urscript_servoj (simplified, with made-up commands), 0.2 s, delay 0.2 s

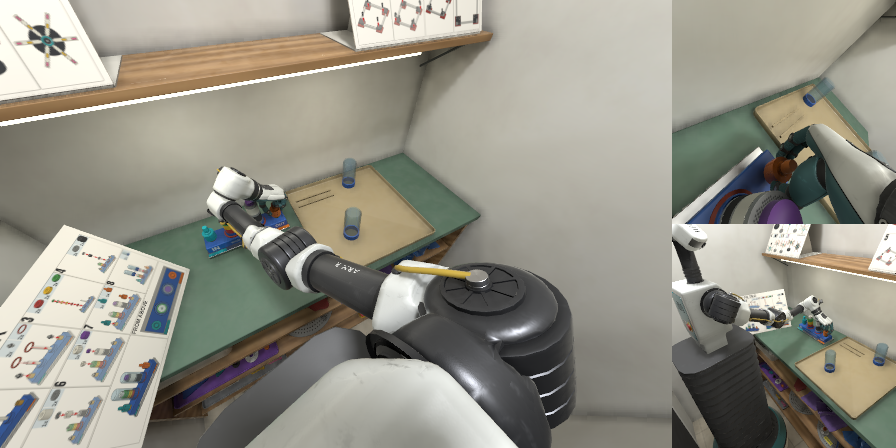R joints 53 -11 32 -44 -86 92, 629 -221 75, 0 0 -100, 16 -99 0, 27, tips 14 24 124, 24 67 125, 7 67 125, -11 43 56, -22 42 51. Torso joints 392. Base. Head -38 50. Camera 59 -50 669, 49 -40 -77, -62 -79 1
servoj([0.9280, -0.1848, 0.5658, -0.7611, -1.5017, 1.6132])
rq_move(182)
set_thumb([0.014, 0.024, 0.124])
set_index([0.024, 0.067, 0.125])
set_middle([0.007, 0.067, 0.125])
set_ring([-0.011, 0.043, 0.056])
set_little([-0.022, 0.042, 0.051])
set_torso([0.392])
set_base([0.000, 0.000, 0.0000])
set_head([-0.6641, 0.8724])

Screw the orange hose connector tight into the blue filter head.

servoj([0.8785, -0.1831, 0.6630, -0.7621, -1.4777, 1.5042])
rq_move(162)
set_thumb([0.013, 0.019, 0.125])
set_index([0.024, 0.071, 0.126])
set_middle([0.007, 0.071, 0.125])
set_ring([-0.011, 0.043, 0.055])
set_base([0.000, 0.000, 0.0003])
